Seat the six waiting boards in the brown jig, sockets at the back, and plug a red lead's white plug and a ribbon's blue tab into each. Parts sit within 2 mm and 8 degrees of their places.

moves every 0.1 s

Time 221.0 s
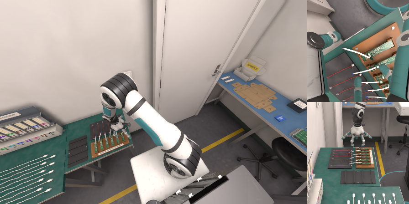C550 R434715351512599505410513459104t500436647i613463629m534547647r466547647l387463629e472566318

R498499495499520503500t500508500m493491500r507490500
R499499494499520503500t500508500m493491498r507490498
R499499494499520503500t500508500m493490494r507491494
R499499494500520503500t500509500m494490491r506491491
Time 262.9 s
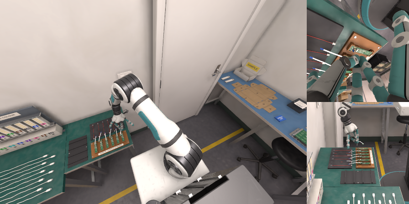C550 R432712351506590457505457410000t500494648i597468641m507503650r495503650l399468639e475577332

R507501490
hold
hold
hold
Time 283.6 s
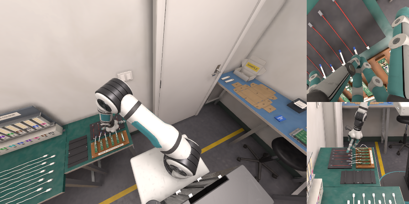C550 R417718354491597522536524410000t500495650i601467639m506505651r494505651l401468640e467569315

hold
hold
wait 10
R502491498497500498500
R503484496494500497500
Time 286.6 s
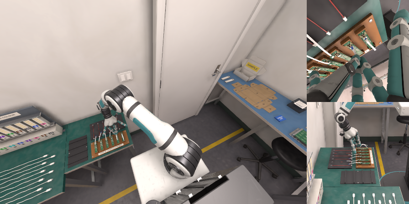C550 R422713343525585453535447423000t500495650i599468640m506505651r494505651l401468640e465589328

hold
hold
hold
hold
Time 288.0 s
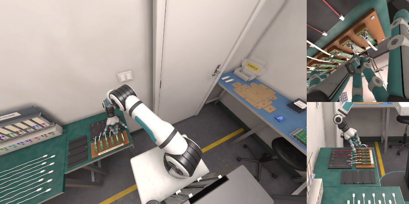C550 R423714342516578440532438428000t500495650i599468640m506505651r494505651l401468640e468593333

R502500497
R501500497
R501500497
R501500497
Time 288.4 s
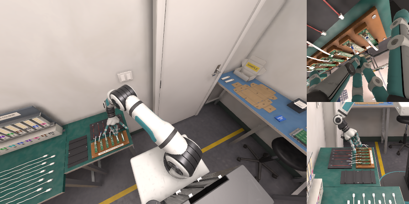C550 R423715342515577438532437429000t500495650i599468640m506505651r494505651l401468640e467593334

R501500498
R501500498
R501500497
R502499498
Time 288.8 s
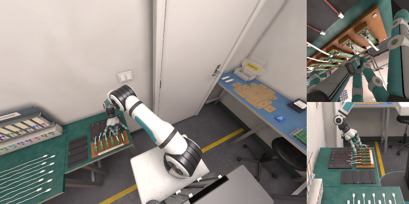C550 R422715341515577438532437429000t500495650i599468640m506505651r494505651l401468640e467593333

R503499500
hold
R502499500
R501499500500501499500
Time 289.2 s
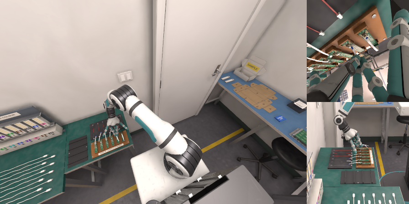C550 R423715341515577438532437429000t500495650i599468640m506505651r494505651l401468640e467593333

R500500500500501497500
R499500500501500497500
R498500501501500497500
hold
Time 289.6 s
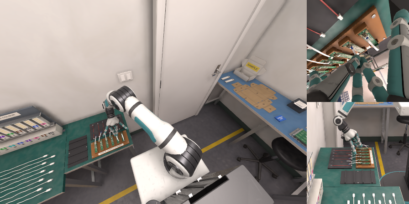C550 R422716341518577438528436428000t500495650i599468640m506505651r494505651l401468640e466595333

hold
hold
hold
hold
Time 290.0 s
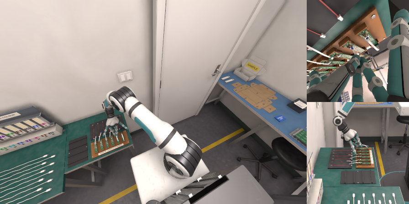C550 R422716341518577438528436428000t500495650i599468640m506505651r494505651l401468640e466595333

hold
hold
hold
R501498499
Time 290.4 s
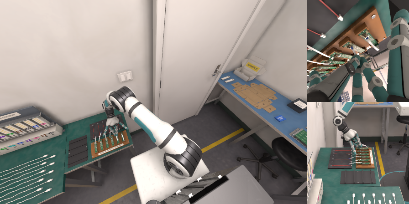C550 R422716341518577438528436428000t500495650i599468640m506505651r494505651l401468640e466595333

R501497499
R501496499
R501496500
R501496500
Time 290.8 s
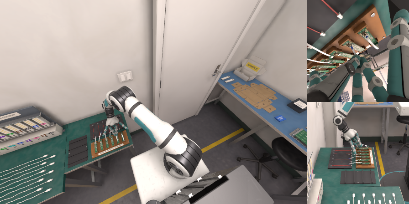C550 R422715341518577438528436428000t500495650i599468640m506505651r494505651l401468640e466595333

R501496500
R502496500
R503496501500500501500
R504496503500500502500
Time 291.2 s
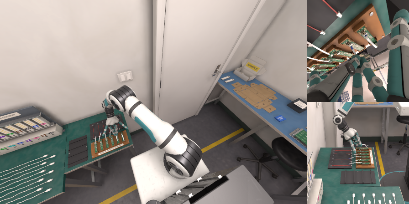C550 R422713342517577438528436428000t500495650i599468640m506505651r494505651l401468640e467593333

R504497503500500502500
R504498503499499502500
R504497504499499503500
R504497504500500503500
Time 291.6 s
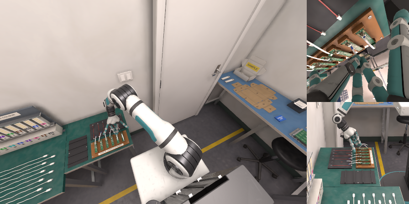C550 R424713343515577438531436429000t500495650i599468640m506505651r494505651l401468640e468592334

hold
hold
hold
hold
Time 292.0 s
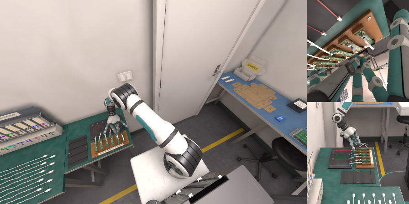C550 R424712344514577438532437429000t500495650i599468640m506505651r494505651l401468640e469592334

hold
hold
hold
hold
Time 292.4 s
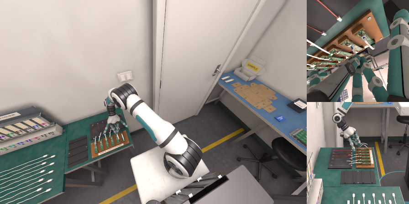C550 R424712344514577438532437429000t500495650i599468640m506505651r494505651l401468640e469592334

hold
R500501498499500500500
R499503496498500499500
R499503496498500499500
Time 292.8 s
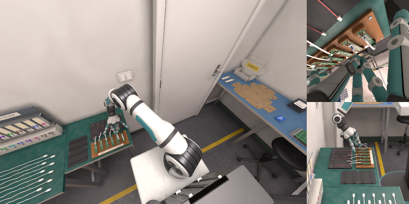C550 R423713343515576437531436430000t500495650i599468640m506505651r494505651l401468640e468593334

R499503496498500499500
R499502497
R500500497
R501500497
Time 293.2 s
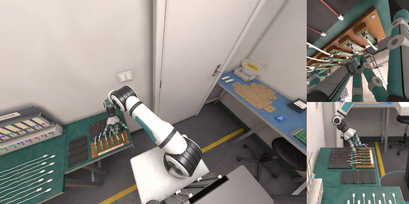C550 R423714342515575435530434431000t500495650i599468640m506505651r494505651l401468640e467595334

hold
R501500498
R501500497
hold
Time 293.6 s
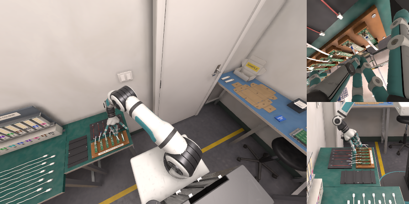C550 R423715341515575435530434431000t500495650i599468640m506505651r494505651l401468640e467595334

R501500498
R501500498
R501500497
R502499498
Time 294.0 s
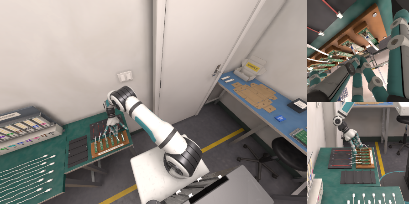C550 R422715340515575435531434431000t500495650i599468640m506505651r494505651l401468640e467595334

R503499500
hold
R502499500
R501499500500500499500
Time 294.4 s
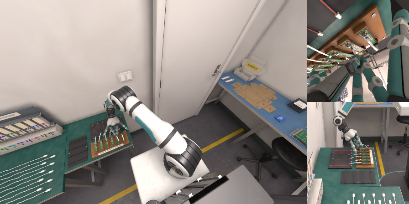C550 R423715341515575435531434431000t500495650i599468640m506505651r494505651l401468640e467595334

R500500500500500497500
R498500500500501496500
R498500501501501497500
hold
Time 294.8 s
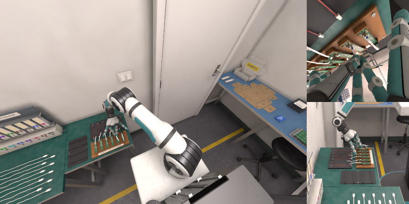C550 R422716341518574435527433431000t500495650i599468640m506505651r495505651l401468640e466598334

hold
R501498499500500500500
hold
R501499500
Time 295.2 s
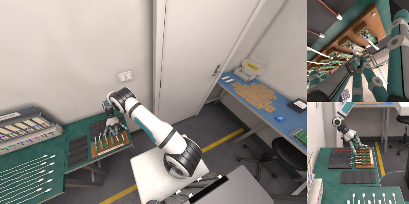C550 R422716341519574436526433430000t500495650i599468640m506505651r495505651l401468640e466598334

hold
hold
hold
hold
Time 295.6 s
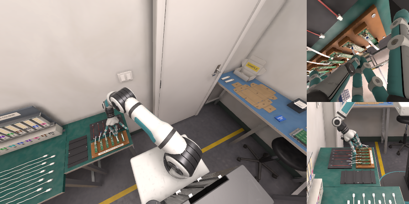C550 R422716341519574436526433430000t500495650i599468640m506505651r494505651l401468640e466598334

R501498499
R501496500
R502495500
R502496500
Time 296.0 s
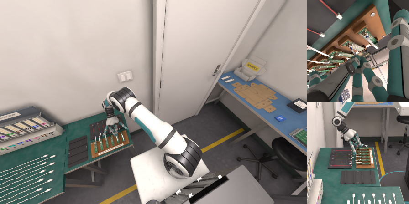C550 R422715341519574436526433430000t500495650i599468640m506505651r494505651l401468640e466597334

R501496500
R501496501
R502496502500500501500
R504497503499499502500
